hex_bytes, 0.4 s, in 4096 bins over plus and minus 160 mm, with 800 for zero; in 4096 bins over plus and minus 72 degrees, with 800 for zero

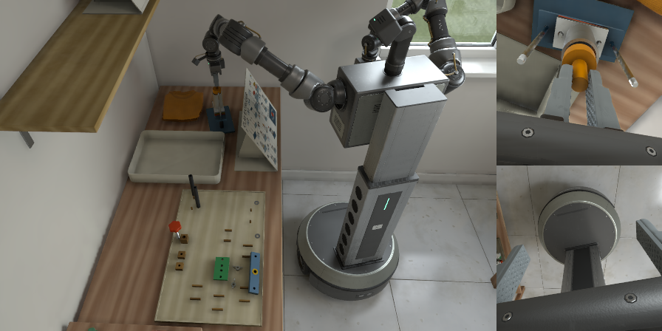R 527 1069 1535, 0 100 0, 98 0 20, 110. L -170 1027 1487, 0 100 0, -20 0 98, 15. Base. Camera 2063, -2 73 68, 100 2 0

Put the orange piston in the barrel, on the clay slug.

8008008008008008000007FB80184E80080C7FFE2B800800800
